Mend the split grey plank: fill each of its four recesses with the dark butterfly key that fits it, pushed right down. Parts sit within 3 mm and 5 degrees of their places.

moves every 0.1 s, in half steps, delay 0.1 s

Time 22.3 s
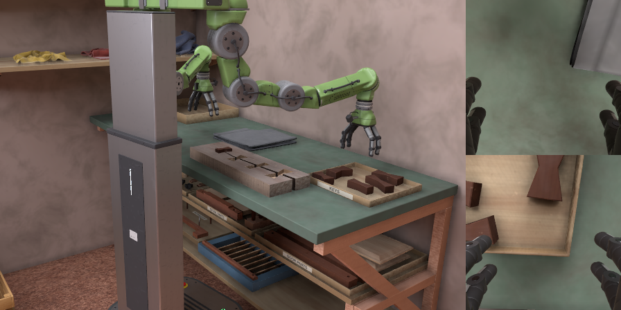C517 R624624689499600500435499576109t518437647i518562647m482562647r482437647e551570668 L467616816500600500571500430126t518574647i518426647m482426647r482574647e436574748

R546500407500496498500
R542504407500496498500
R533520422500496498500
R524532442
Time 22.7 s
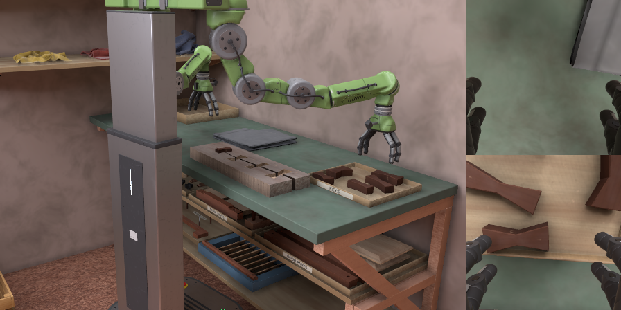C517 R634625669500600500433499574109t518437647i518562647m482562647r482437647e558567660 L467616816500600500571500430126t518574647i518426647m482426647r482574647e436574748

R512534469
R503528490
R498516498
R496502500
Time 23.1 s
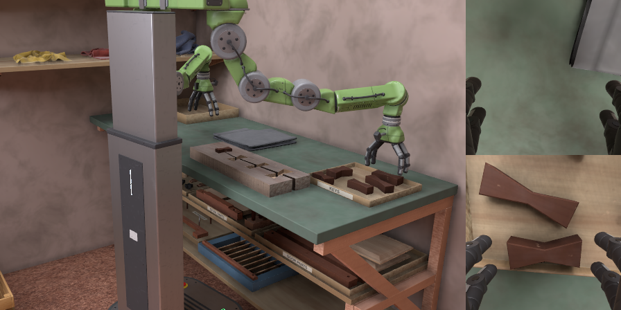C517 R637632663500600500432499574109t518437647i518562647m482562647r482437647e560569659 L467616816500600500571500430126t518574647i518426647m482426647r482574647e436574748

hold
hold
hold
hold
